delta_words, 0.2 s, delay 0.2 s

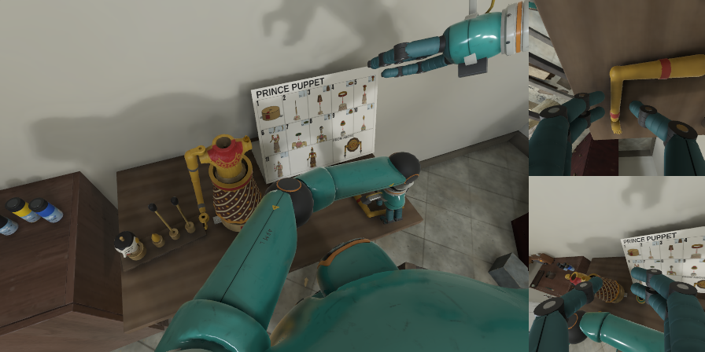R 213 242 402, -68 59 44, 72 43 55, 37, tips 0 -27 145, 12 26 147, -12 26 146. L 380 681 351, 24 97 5, -19 0 98, 32, tips 0 25 145, 12 -24 147, -12 -23 147. Base. Camera 709, 2 82 57, 100 -3 0

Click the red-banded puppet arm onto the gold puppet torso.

R right 0t500500500i500500500m500500500 L right 2 down 10 tipaway 0 close 15t500493500i500509500m500507500 B500500500
